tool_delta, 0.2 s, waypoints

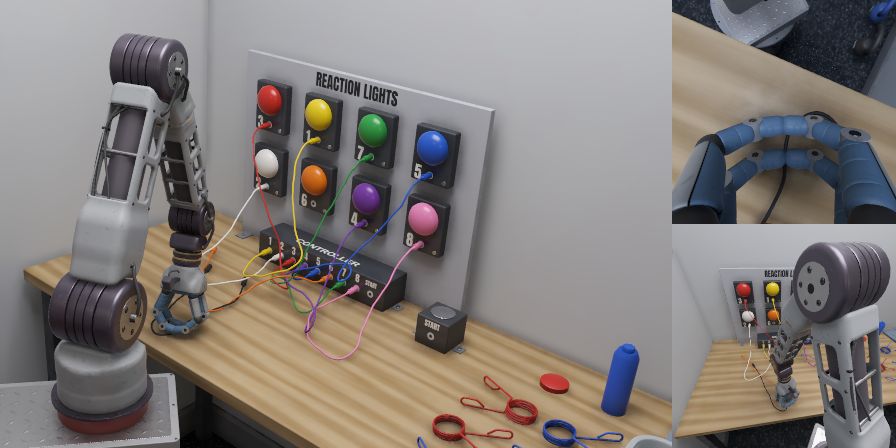R -269 892 1460, -7 97 -25, -97 0 26, 0, tips 19 -4 130, 18 5 130, -18 8 129, -18 -6 129. Base. Camera 893, 3 39 92, 100 -8 0

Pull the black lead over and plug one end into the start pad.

R507462505502501494500t500520483i500470472m500471475r500529475 B500500500
